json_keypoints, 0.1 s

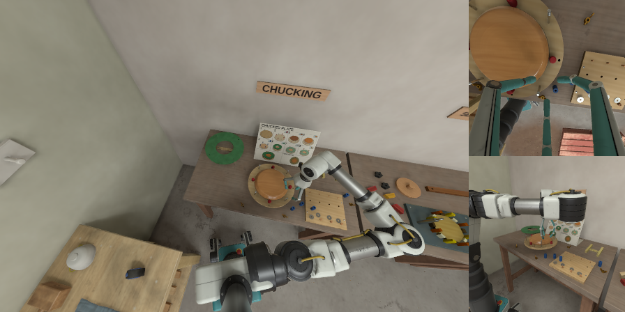R 330 -399 132, 0 0 -100, -69 -72 0, 56, tips 0 -34 200, 28 16 200, -33 19 200. Base. Head -10 58. Camera 87 -22 1006, 52 -9 -85, -17 -98 -1
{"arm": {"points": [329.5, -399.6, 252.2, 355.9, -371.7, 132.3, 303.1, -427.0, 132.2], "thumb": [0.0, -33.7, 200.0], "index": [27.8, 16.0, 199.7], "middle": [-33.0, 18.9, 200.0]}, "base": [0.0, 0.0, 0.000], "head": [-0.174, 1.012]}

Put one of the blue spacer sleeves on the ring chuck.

{"arm": {"points": [329.9, -399.4, 252.1, 350.7, -377.4, 132.1, 309.0, -421.1, 132.1], "thumb": [0.0, -25.5, 199.9], "index": [23.6, 13.7, 199.6], "middle": [-22.5, 12.9, 200.0]}, "base": [-14.3, -6.2, -0.080], "head": [-0.173, 1.012]}
